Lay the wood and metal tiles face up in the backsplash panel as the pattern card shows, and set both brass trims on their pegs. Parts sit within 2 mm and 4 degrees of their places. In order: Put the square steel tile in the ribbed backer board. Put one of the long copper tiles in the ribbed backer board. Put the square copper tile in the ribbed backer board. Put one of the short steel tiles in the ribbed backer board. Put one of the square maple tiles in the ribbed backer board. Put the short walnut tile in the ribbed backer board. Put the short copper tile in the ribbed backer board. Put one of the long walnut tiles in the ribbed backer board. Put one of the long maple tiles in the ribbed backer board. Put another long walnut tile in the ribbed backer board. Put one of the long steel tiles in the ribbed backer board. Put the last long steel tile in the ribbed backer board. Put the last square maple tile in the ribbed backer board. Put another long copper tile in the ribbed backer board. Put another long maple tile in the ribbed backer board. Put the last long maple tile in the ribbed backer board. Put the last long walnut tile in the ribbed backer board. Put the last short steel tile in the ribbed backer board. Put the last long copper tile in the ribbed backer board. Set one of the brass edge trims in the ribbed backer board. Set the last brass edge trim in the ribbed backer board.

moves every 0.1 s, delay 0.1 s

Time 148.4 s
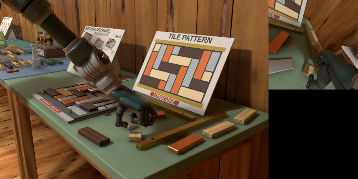C517 R502588435503600499600497496028t516517607i516576607m507544574r490540566l479539559e418482426

hold
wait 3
R499500503
hold
hold
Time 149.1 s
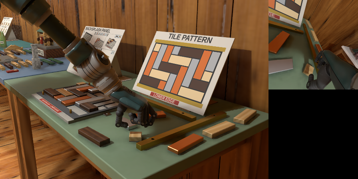C517 R502588436503600499600497495028t516517607i516576607m507544574r490540566l479539559e418482426

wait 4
R498506502
R498512502500499500500
R498516502
R499515501
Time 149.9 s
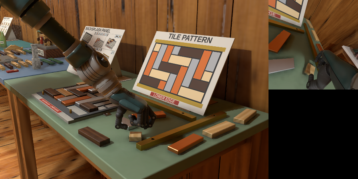C517 R502592436503600499600497496028t516517607i516576607m507544574r490540566l479539559e418486425

R499512501
R499508501
hold
R499501501
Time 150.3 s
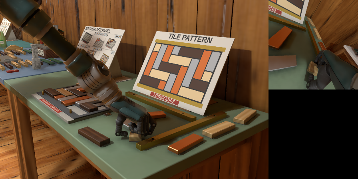C517 R502596436503600499600497496028t516517607i516576607m507544574r490540566l479539559e418490424

R499501501
Rt500505500i500495501
hold
R499499501i500495500
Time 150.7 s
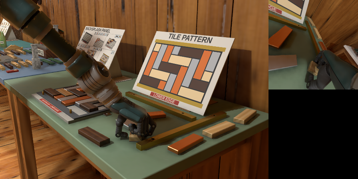C517 R502597436503600499600497496024t516519607i516574608m507544574r490540566l479539559e418490424

Rt501502500i501495500
Ri501495500
Rt499499499i500498499
Rt499503498i500496497m500500498r500501498l500501498
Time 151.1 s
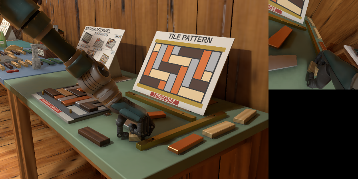C517 R502597436503600499600497496020t517521607i517569608m507544574r490540566l479539559e418490424

Rt500508498i501493496m500500497r500500497l501500497
Rt501509498i502492497m500500497r500500497l501501497
Rt501510498i502490497m500500497r500500497l501501498
Rt501510497i502489497m500500497r500500497l501500498
